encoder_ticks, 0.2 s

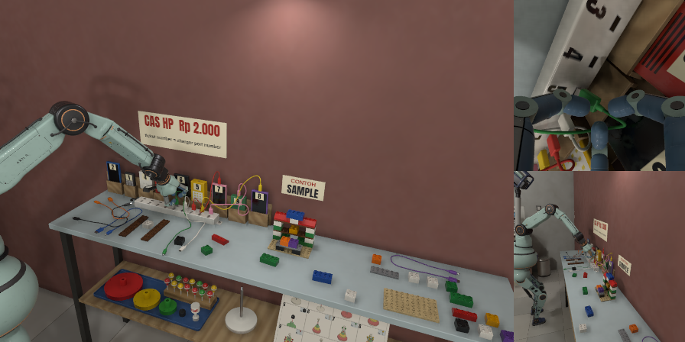R joints 41 45 86 62 23 -83, 553 -407 66, 56 -11 -82, 81 -16 57, 22, tips 0 -19 133, 16 9 132, -16 10 133. Torso joints 282. Base. Camera -825 -953 829, 91 13 -39, 15 -99 4
2516,2556,3029,2756,2314,1107,22,0,-19,133,16,9,132,-16,10,133,282,0,0,2048

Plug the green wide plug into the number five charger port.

2509,2558,3024,2748,2311,1120,14,0,-15,133,12,8,133,-12,7,133,282,0,0,2048
